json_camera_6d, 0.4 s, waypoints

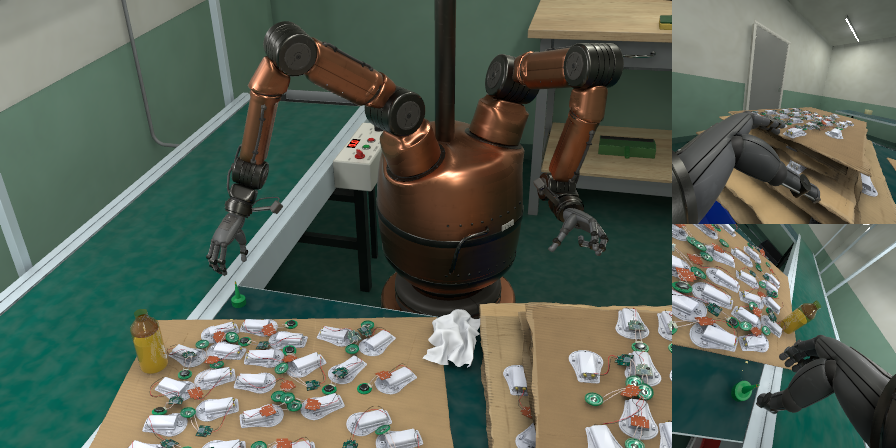R -237 92 1686, 8 88 47, -63 41 -66, 53, tips 13 7 105, 18 73 105, 3 72 105, -10 73 102. L 507 51 1549, -43 77 -46, -73 0 68, 81, tips 13 11 103, 20 -89 104, 5 -89 105, -9 -34 56. Camera 1043, -7 -86 -51
{"right": {"position": [-0.237, 0.092, 1.686], "rotation": [0.776, 0.238, -0.584, -0.625, 0.415, -0.661], "gripper": 0.053, "thumb": [0.013, 0.007, 0.105], "index": [0.018, 0.073, 0.105], "middle": [0.003, 0.072, 0.105], "ring": [-0.010, 0.073, 0.102]}, "left": {"position": [0.507, 0.051, 1.549], "rotation": [-0.527, -0.634, -0.566, -0.730, -0.003, 0.684], "gripper": 0.081, "thumb": [0.013, 0.011, 0.103], "index": [0.020, -0.089, 0.104], "middle": [0.005, -0.089, 0.105], "ring": [-0.009, -0.034, 0.056]}}

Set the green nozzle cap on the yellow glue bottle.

{"right": {"position": [-0.239, 0.114, 1.697], "rotation": [0.847, 0.216, -0.486, -0.527, 0.466, -0.711], "gripper": 0.054, "thumb": [0.013, 0.006, 0.105], "index": [0.018, 0.073, 0.105], "middle": [0.003, 0.072, 0.105], "ring": [-0.010, 0.073, 0.102]}, "left": {"position": [0.508, 0.051, 1.549], "rotation": [-0.527, -0.634, -0.566, -0.730, -0.003, 0.683], "gripper": 0.081, "thumb": [0.013, 0.010, 0.103], "index": [0.020, -0.089, 0.104], "middle": [0.005, -0.089, 0.105], "ring": [-0.009, -0.034, 0.056]}}
